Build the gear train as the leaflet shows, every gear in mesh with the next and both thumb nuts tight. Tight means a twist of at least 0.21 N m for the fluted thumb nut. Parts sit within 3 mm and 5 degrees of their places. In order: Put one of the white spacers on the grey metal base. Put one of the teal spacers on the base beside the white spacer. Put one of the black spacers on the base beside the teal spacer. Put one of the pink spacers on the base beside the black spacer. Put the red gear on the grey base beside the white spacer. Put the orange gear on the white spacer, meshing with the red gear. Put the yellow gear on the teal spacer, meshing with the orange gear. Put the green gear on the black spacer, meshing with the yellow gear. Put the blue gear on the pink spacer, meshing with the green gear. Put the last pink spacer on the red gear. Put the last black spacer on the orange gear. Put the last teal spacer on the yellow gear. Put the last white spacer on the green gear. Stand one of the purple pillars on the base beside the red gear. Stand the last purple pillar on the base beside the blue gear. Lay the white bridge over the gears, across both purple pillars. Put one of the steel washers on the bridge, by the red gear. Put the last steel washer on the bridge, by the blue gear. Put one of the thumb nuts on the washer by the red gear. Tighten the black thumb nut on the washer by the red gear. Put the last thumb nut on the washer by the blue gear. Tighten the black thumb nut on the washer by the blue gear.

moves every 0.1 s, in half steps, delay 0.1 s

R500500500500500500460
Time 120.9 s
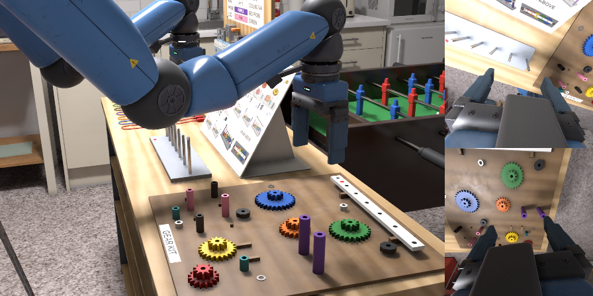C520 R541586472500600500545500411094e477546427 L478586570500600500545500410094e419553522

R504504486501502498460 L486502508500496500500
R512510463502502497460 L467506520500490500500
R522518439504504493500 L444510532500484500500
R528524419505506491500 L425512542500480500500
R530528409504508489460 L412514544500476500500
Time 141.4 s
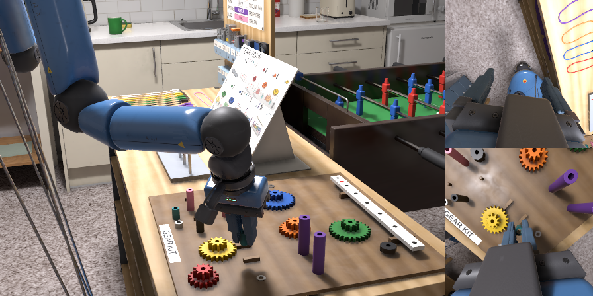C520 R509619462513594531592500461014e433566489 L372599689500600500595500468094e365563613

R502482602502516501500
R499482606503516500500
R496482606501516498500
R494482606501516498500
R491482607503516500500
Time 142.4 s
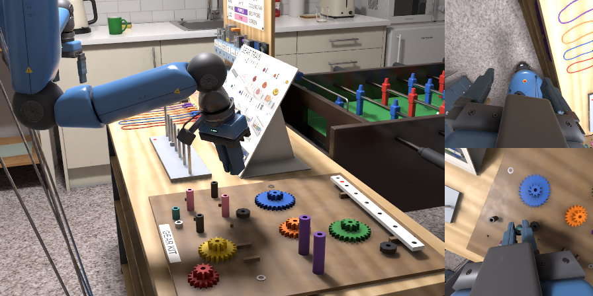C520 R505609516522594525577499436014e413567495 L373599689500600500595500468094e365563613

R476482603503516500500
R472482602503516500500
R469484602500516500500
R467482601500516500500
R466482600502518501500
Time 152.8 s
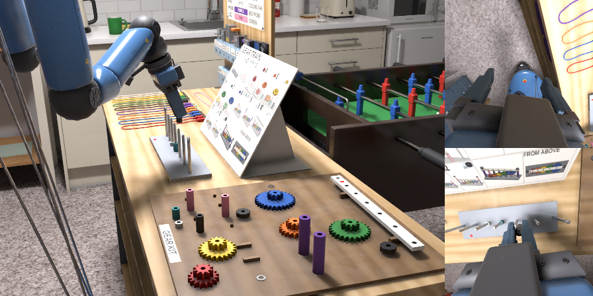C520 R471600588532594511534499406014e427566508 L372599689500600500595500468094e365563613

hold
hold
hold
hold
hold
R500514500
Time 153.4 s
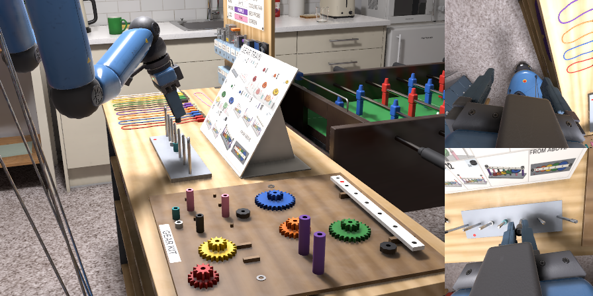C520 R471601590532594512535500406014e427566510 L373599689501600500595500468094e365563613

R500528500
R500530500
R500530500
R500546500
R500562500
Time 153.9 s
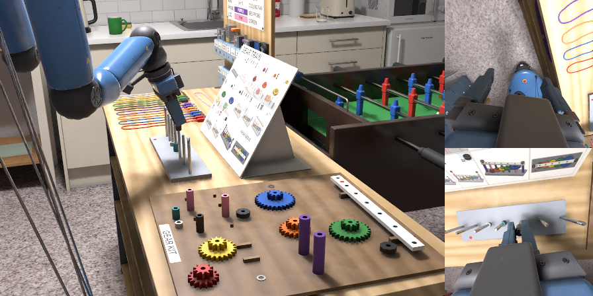C520 R471607590532594512535500406014e427566509 L373599689501600500595500468094e365563613

R500568500
R500564500
R500550500
R500532500
R498514499
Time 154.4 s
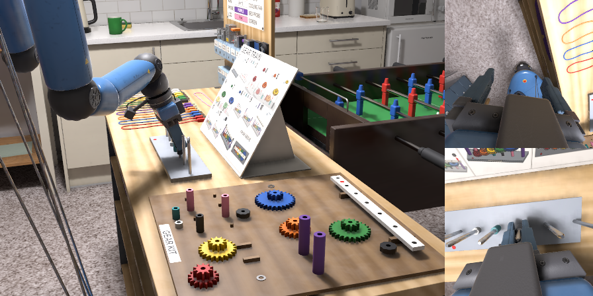C520 R471625590532594512535500406014e427566508 L372599689501600500595500468094e365563613

hold
R500502500
hold
R500502500500500500514
R500502500500500500510
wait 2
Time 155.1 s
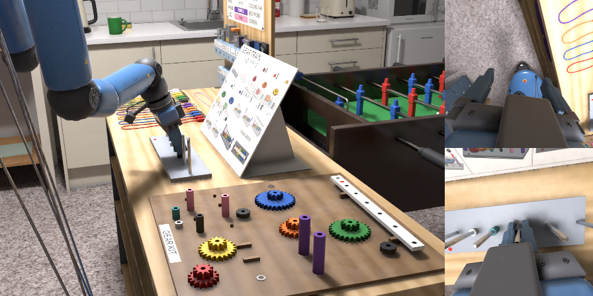C520 R471626590532594512535500406014e427566508 L372599689501600500595499468094e365563613

hold
hold
R500494500
R500472500
R501446498
R501422498
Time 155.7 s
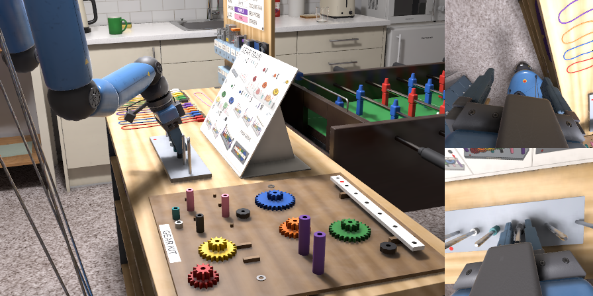C520 R471622590532594512535500406024e427566507 L373599689501600500595500468094e365563613

R501414496
R504428488500504500500
R508450476500506500500
R517468452498508499500
R525478431498512499500
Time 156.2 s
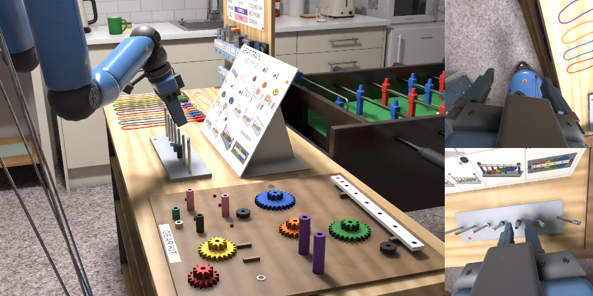C520 R472605588532594512533501405024e427566507 L372599689501600500595499468094e365563613

R531482410500516500500
R536486399500518500500
R536492394498518499500
R536500394498518499500
R536510394500520500500
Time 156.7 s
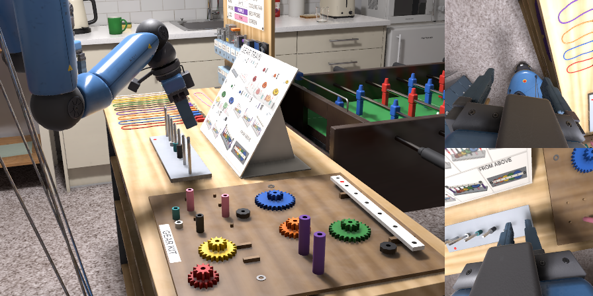C520 R481600563534594507519500402024e421567493 L373599689501600500595499468094e365563613

R536516394500520500500
R536522394498518499500
R536524394498518499500
R536524394498518499500
R538526395498518499500
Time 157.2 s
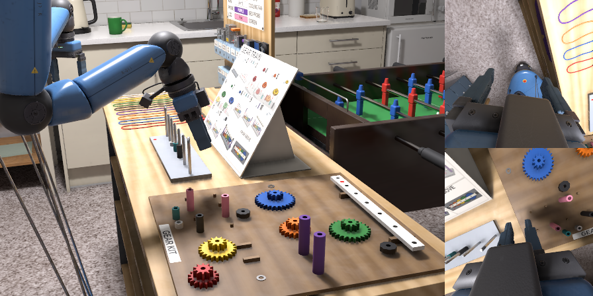C520 R492605531534594501500501400024e407565485 L372599689501600500595499468094e365563613

R537526397498518499500
R534524400498518499500
R528520421498516499500
R520512445498512499500
R510506470
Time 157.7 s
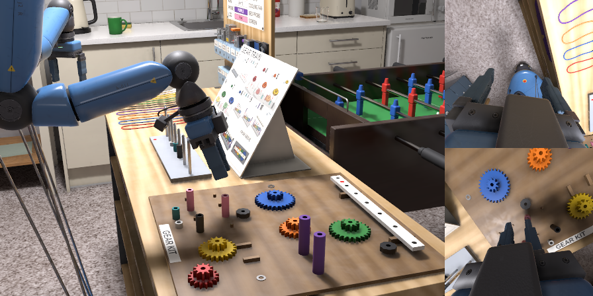C520 R500611506534594495484501401024e403565491 L372599689501600500595499468094e365563613

hold
hold
hold
R500518500
R500536500
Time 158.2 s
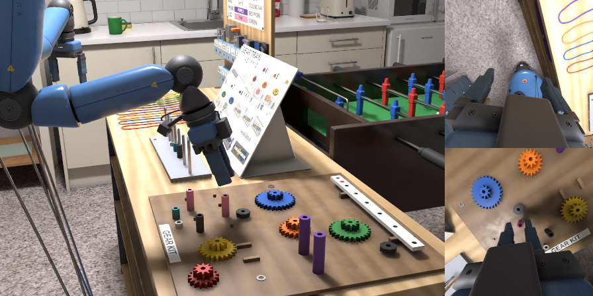C520 R501612504534594494483500401024e403565492 L372599689501600500595499468094e365563613

R500544500
R500542500
R500534500
R500524500
R500512500
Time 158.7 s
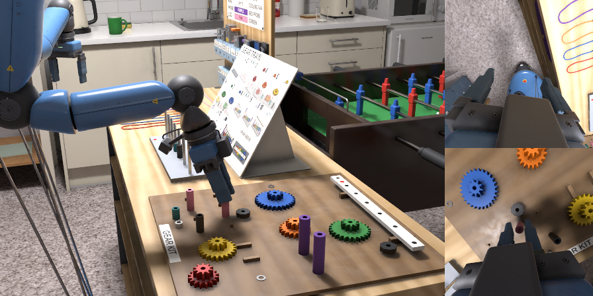C520 R501622504534594494483500401024e403565491 L373599689501600500595500468094e365563613

R500506500
hold
hold
R500498500500500500475
hold
R500500500
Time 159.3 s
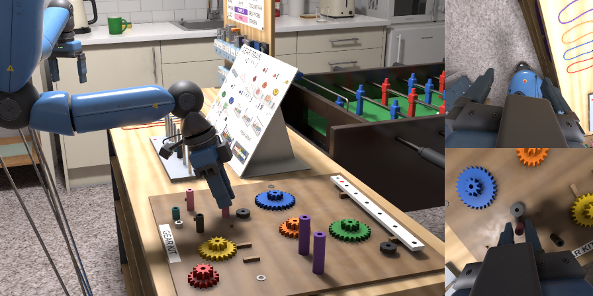C520 R501624504534594494483500401024e403565491 L373599689501600500595500468094e365563613

hold
hold
hold
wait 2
R500478500
R499456504
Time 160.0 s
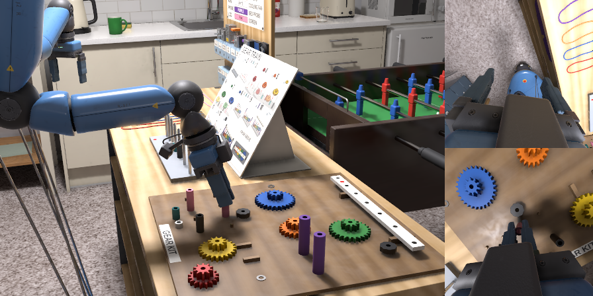C520 R501624504534594494483500401014e403565491 L372599689501600500595500468094e365563613

R497450510500498500500
R492456519500496500500
R486462537500494500500
R481464554500492500500
R475464572500490500500
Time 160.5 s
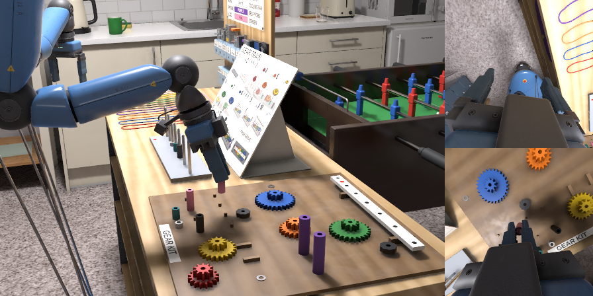C520 R499612510534594495486500401014e403565490 L372599689501600500595500468094e365563613

R471464584502488501500
R469464590502486501500
R467464591502484501500
R469464590502486501500
R470464591502486501500
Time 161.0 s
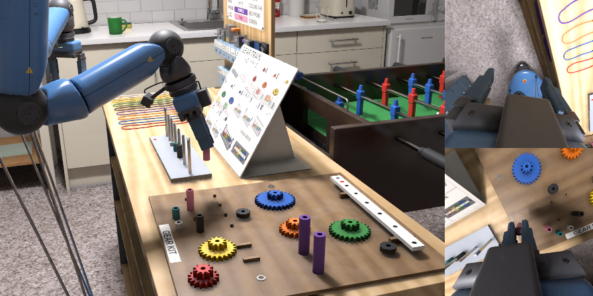C520 R489601536535594500500500400014e411566485 L372599689500600500595500468094e365563613

R467466591499486502500
R467470591499486502500
R467480591502486501500
R466492593502486501500
R469504590502486501500
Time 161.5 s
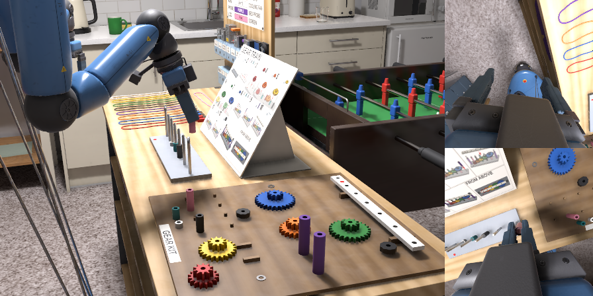C520 R481594559535594503511500401014e420567492 L373599689500600500595500468094e365563613

R472514582502486501500
R478518564502490501500
R484516543502494501500
R491510521
R498504506500498500500
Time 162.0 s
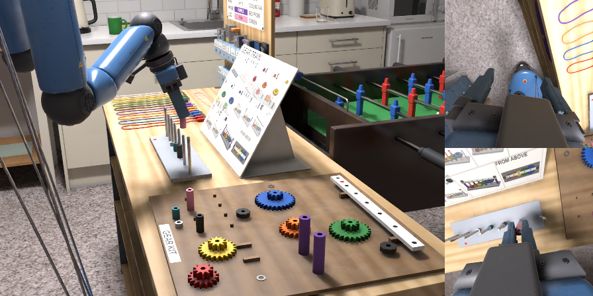C520 R475598576533594507520500402014e425567502 L373599689500600500595500468094e365563613

hold
hold
R501514498
R501528498
R498530499
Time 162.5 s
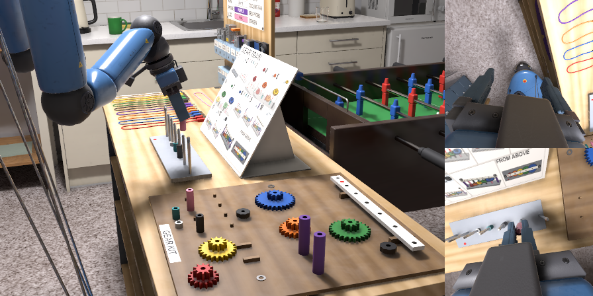C520 R475601576534594507521500402014e425567501 L372599689501600500595499468094e365563613

R498532499
R500546500
R500560500
R500568500
R500566500
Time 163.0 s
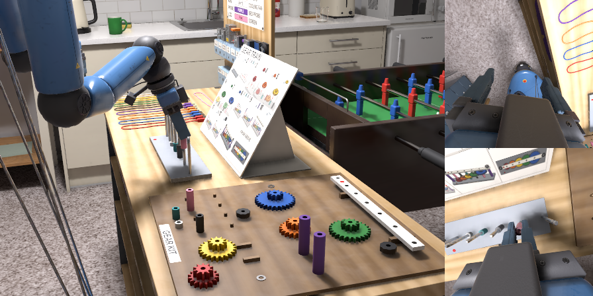C520 R475613576534594507521499402014e424567499 L372599689501600500595499468094e365563613

R501550498
R501532498
R500516500
hold
hold
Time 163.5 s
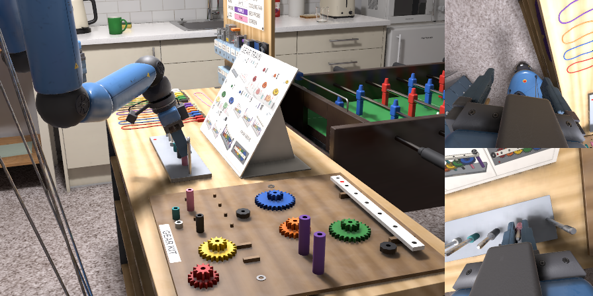C520 R475623576534594507521500402014e424567498 L372599689501600500595499468094e365563613

R500502500500500500514
R500502500500500500511
hold
hold
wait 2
R500484500
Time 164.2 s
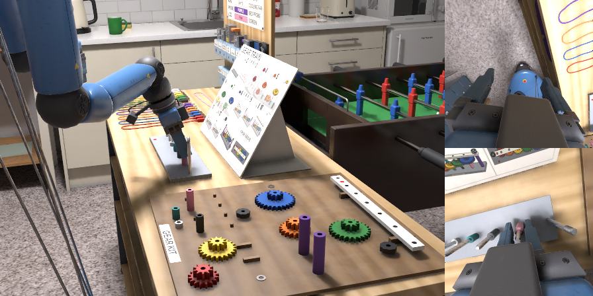C520 R475623576534594507521500402025e424567498 L373599689501600500595499468094e365563613

R498460499
R500436497
R501420496
R502424491
R502442481
